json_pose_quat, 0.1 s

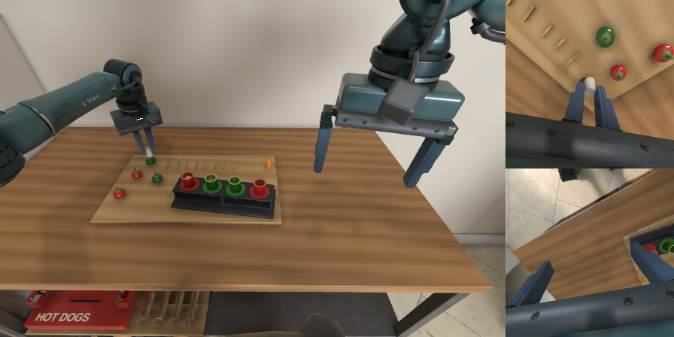R 386 -66 273, 0 0 -100, 0 100 0, 110. L 570 460 97, 6 9 -99, -78 63 1, 15. Base. Camera 111 21 482, 74 19 -65, 25 -97 0
{"right": {"position": [0.386, -0.066, 0.273], "rotation": [0.000, 0.000, -1.000, 0.000], "gripper": 0.110}, "left": {"position": [0.570, 0.460, 0.097], "rotation": [0.049, -0.429, 0.902, 0.027], "gripper": 0.015}, "base": [0.000, 0.000, 0.000]}

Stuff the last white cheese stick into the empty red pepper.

{"right": {"position": [0.387, -0.066, 0.273]}, "left": {"position": [0.562, 0.403, 0.105], "rotation": [0.044, -0.429, 0.902, 0.024], "gripper": 0.014}}
